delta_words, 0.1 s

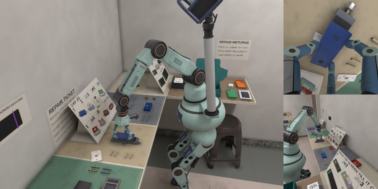R -137 847 1122, 1 100 -2, -23 -2 -97, 68, tips 0 -38 147, 37 23 148, -36 24 148. Base. Camera 897, -1 45 89, 100 3 0

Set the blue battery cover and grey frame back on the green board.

R down 2 close 15t500508498i498497499m504495499
